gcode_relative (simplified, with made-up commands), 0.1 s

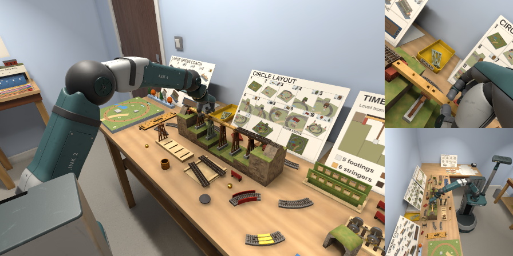R 321 -622 129, 14 3 -99, 18 -98 0, 3, tips 18 33 106, 19 58 108, 6 43 71. Base. Camera -361 -154 562, 74 -43 -51, -53 -84 -7

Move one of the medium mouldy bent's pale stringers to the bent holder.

G91 G1 X0.0 Y0.0 Z1.9 A0.0 B0.0 C0.0 S0.6
